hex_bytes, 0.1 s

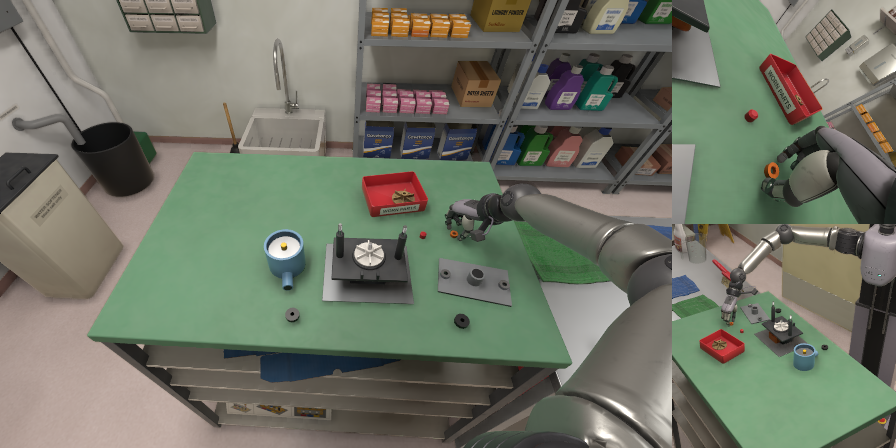R 287 602 518, 0 100 0, -46 0 89, 15, tips 13 20 105, 13 59 105, 5 36 62, -8 34 56. Base. Head -22 48. Camera 616, 0 74 67, 100 0 0

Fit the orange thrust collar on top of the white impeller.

800800800800800800CBF800800800800800800800800800800800800800800800800800
